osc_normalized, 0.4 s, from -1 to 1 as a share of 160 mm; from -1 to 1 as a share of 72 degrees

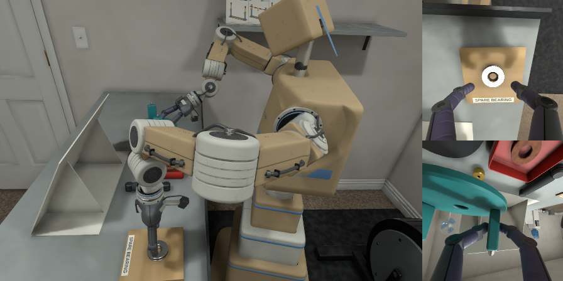R 487 10 170, 71 49 -50, -57 82 0, 11, tips 0 -13 145, 0 14 146. L 355 412 72, 0 0 -100, -31 95 0, 67, tips 0 42 146, 0 -41 146. Base. Camera 157 812 653, 13 -83 -54, -98 -18 4

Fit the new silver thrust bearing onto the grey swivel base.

[0.000, 0.000, 0.000, 0.000, 0.000, 0.000, 1.00, 0.000, 0.000, 0.000, 0.000, 0.000, 0.000, -0.011, 0.008, -0.225, 0.000, 0.000, 0.000, 0.16, 0.000, -0.057, 0.000, 0.000, 0.059, 0.000, 0.000, 0.000, -0.001]
